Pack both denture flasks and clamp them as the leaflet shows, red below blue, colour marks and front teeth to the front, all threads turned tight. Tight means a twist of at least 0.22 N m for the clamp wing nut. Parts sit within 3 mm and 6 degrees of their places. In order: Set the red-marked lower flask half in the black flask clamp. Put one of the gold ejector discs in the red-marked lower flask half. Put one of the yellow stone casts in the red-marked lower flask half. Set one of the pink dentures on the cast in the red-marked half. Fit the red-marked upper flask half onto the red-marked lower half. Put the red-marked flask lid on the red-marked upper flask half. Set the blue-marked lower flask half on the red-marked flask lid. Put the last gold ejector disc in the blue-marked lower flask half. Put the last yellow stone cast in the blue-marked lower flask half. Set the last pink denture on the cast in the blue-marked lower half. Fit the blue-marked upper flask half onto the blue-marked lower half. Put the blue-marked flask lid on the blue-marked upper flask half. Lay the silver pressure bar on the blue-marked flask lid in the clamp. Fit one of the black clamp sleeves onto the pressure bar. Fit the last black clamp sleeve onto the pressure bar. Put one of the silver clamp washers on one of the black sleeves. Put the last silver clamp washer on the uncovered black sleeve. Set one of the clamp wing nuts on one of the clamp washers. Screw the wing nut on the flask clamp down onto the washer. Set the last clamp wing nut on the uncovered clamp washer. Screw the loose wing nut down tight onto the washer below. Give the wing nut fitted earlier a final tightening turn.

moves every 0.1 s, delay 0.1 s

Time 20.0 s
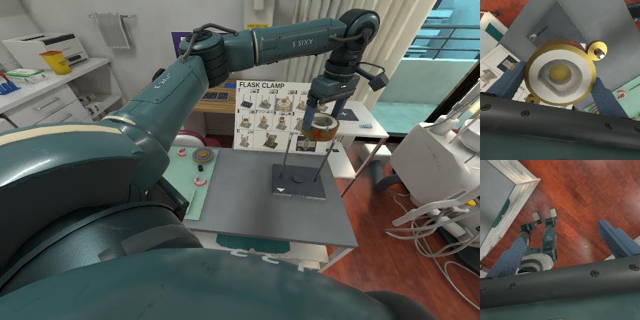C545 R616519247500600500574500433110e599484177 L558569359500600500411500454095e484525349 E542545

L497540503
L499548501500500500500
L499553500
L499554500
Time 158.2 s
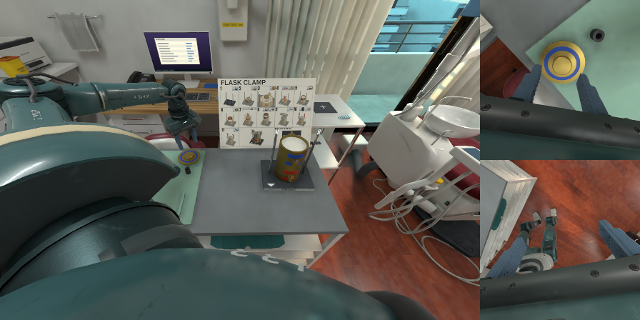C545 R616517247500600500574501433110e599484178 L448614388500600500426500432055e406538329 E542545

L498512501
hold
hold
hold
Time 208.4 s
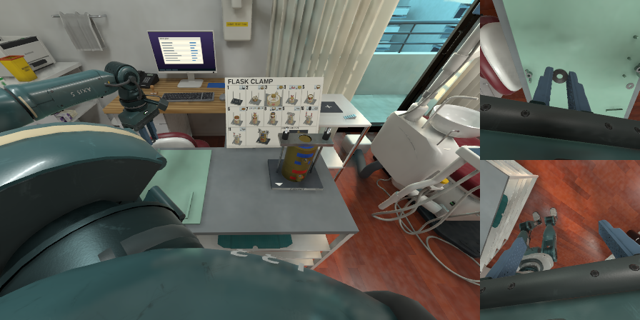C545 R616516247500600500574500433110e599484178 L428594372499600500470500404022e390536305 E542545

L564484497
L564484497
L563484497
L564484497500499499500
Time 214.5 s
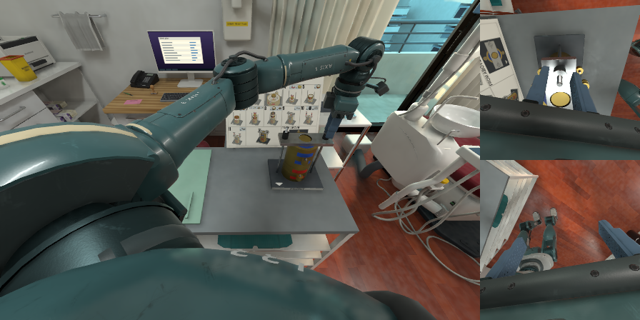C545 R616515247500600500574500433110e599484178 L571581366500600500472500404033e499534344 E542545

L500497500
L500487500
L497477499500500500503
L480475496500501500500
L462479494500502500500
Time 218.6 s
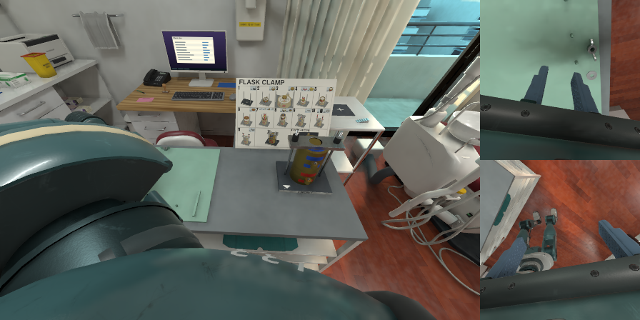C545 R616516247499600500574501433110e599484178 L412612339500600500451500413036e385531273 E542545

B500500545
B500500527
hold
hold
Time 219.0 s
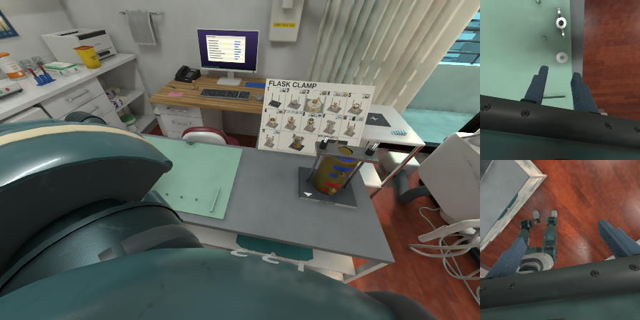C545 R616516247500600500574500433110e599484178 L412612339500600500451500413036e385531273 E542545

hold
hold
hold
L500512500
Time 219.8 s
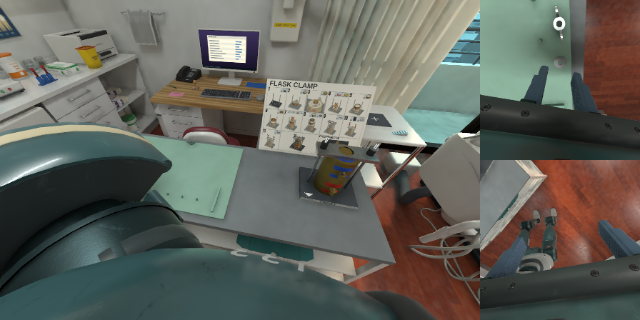C545 R616516247500600500574501433110e599484178 L412621338500600500451500413036e385533276 E542545

L500523499e500506509
L501512500e500504505
Le500503500
L499501500500500500483
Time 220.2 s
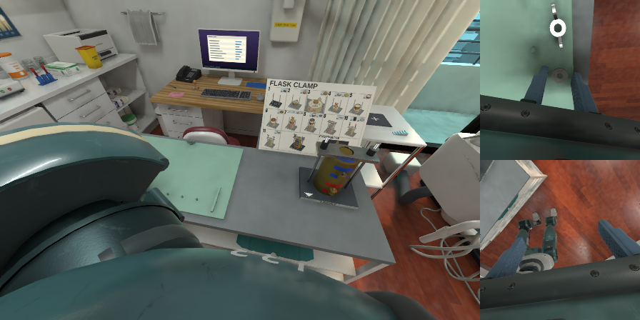C545 R616516247500600500574500433110e599484178 L412630338500600500451500413036e385536280 E542545

hold
hold
hold
L500501500
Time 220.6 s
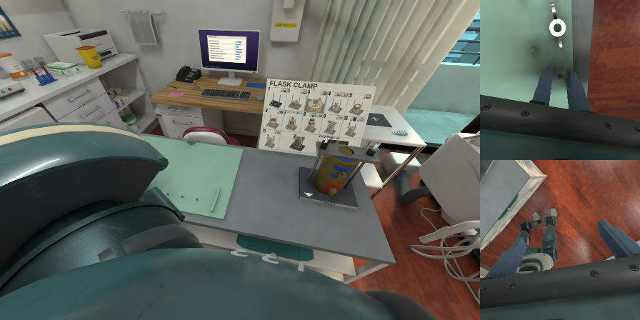C545 R616516247500600500574501433110e599484178 L412630338500600500451500413022e385536280 E542545

hold
hold
L500487500
L501471500
L504454500e500486483
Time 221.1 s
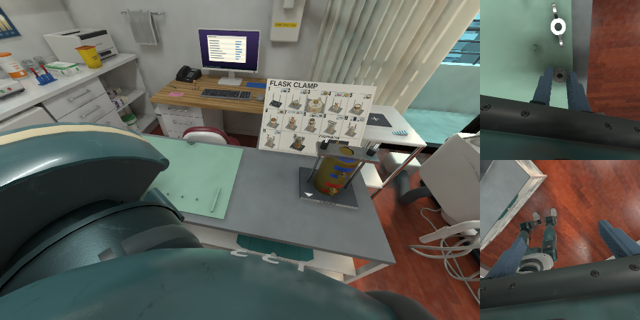C545 R616516247500600500574500433110e599484178 L412626338500600500451500413022e385535279 E542545

L510445501e501488485
L526449503e501491499
L544459505e501496518
L556469507e501500533
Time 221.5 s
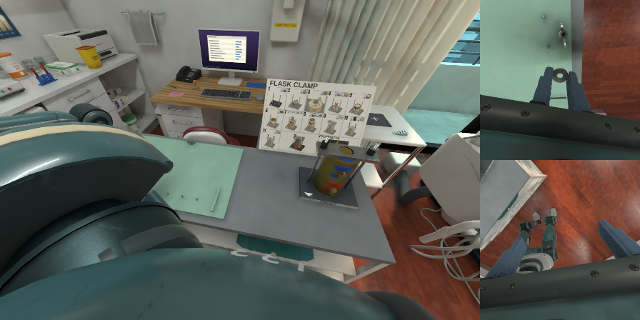C545 R616516247500600500574500433110e599484178 L420605339500600500451500413022e385530274 E542545

L561476507e503505544
L563479506
L563480506500499499500
L563481506
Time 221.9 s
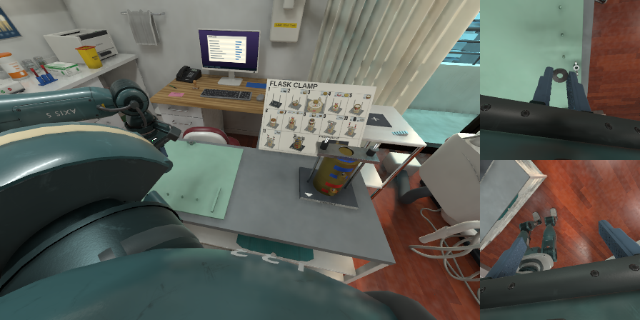C545 R616516247500600500574500433110e599484178 L446594342499600500451500413022e387532292 E542545

L562480507
L562480507
L562480506
L563480506499500499500
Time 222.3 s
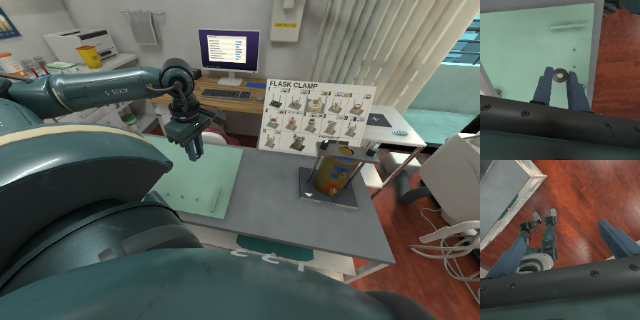C545 R616516247500600500574500433110e599484178 L473585345500600500452500412022e399535320 E542545

L562480506
Re500500501 L562480506e561502543
L562480506e563498534
L562481506500499500500e564495527
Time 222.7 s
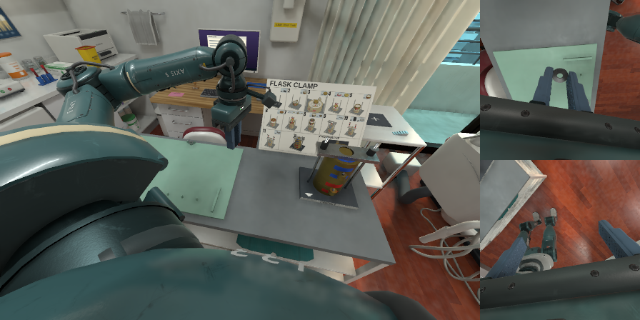C545 R616516247500600500574500433110e599484178 L500576348500600500452500412022e423538343 E542545

L561483506
L560487506e559491513
L561490506e557486507
L561493507e558487502
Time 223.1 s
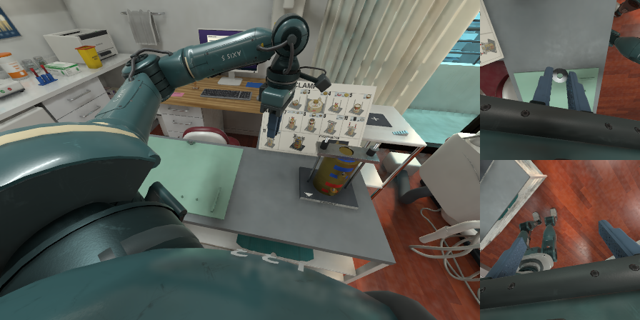C545 R616516247500600500574500433110e599484178 L527569350499600499453499412022e451535353 E542545

L560497507e556491497
L558502506
L556503506
L547503506
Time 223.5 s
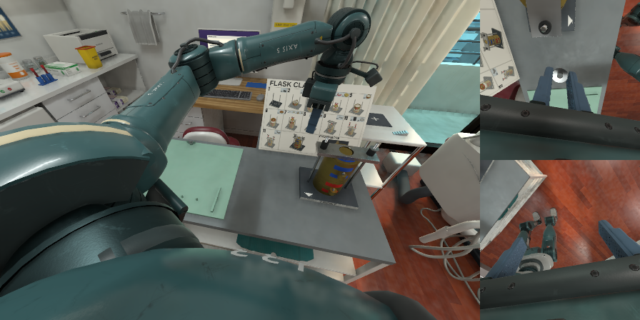C545 R616516247500600500574500433110e599484178 L553568353499600499453499412022e477531352 E542545

L536503505
L520502503
hold
hold
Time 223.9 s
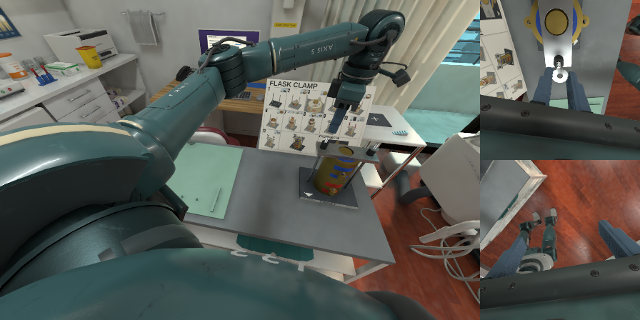C545 R616516247500600500574500433110e599484178 L566569355499600500453499412022e493529347 E542545

hold
hold
hold
L500502501
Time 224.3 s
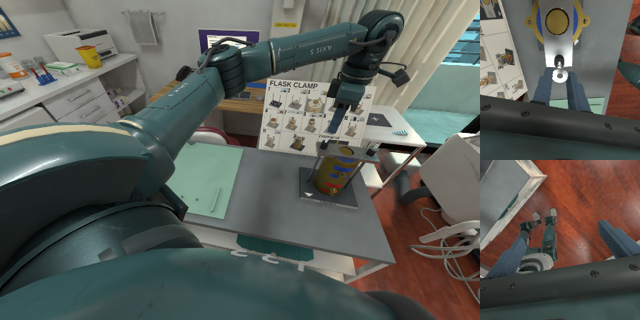C545 R616516247500600500574500433110e599484178 L565569355500600500453500412022e492530347 E542545

L500504501
L500505501
L500505501
L500505501
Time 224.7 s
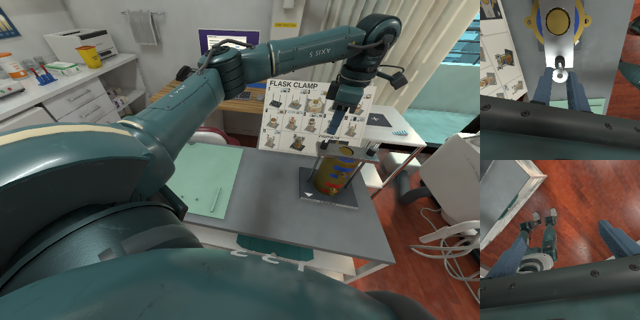C545 R616516247500600500574500433110e599484178 L565570355500600500453500412022e492530347 E542545

L500506500
L500506500500499500500
L499505500
L499505500
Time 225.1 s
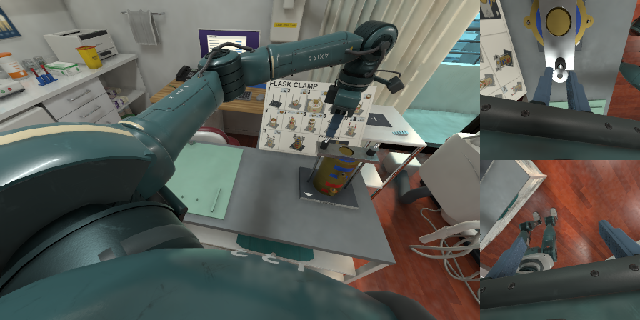C545 R616516247500600500574500433110e599484178 L565573355500600500453500411022e492531347 E542545

L500506500
L501506500
L500506500
L500505500
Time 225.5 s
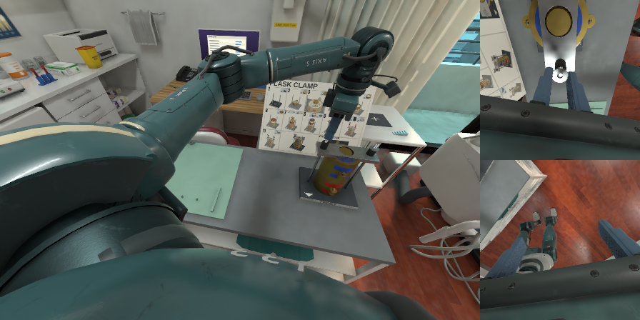C545 R616516247500600500574500433110e599484178 L565575355500600500453500411022e492533348 E542545

L500505500
L500506500
L500506500
L500506500
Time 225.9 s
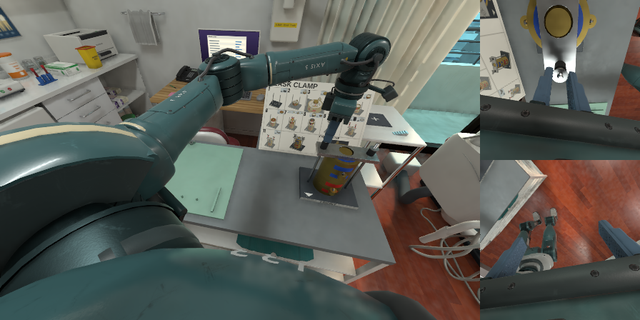C545 R616516247500600500574500433110e599484178 L565578355500600500453500412022e491534348 E542545

L500506500
L500505500
L500505500
L500504500
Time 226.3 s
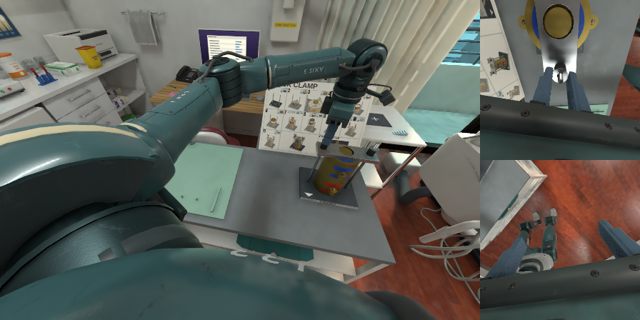C545 R616516247500600500574500433110e599484178 L565580355500600500453500412022e491535348 E542545

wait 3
L500502500
hold
L500502499
hold
hold
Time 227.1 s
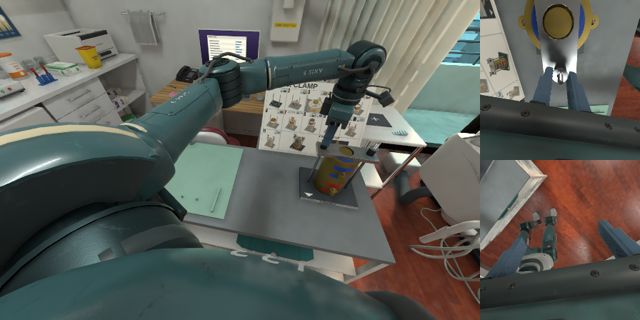C545 R616516247500600500574500433110e599484178 L565581355500600500453500412022e491535348 E542545

hold
L500501500500500500511
hold
hold
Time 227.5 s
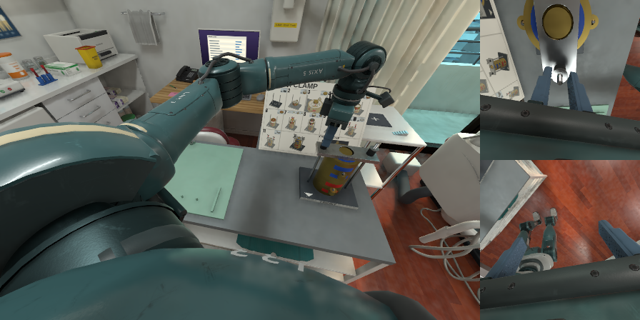C545 R616516247500600500574500433110e599484178 L565581355500600500453500412030e491536348 E542545

hold
L500493499
L500481499
L491472499
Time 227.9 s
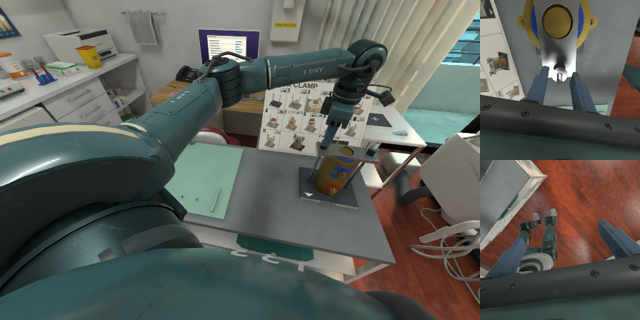C545 R616516247500600500574500433110e599484178 L565579355500600500453500412033e491535348 E542545

L474471496500499500497
L456478494500497500500
L443490493500496500500
L438499492499495500500
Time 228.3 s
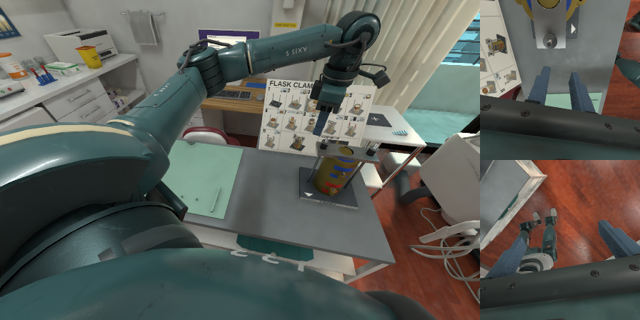C545 R616516247499600500574501433110e599484178 L552569353500600501456501410030e481531351 E542545

L437505491499495500500
L436510490500495501500
L437514491500495501500
L438517491499495501500
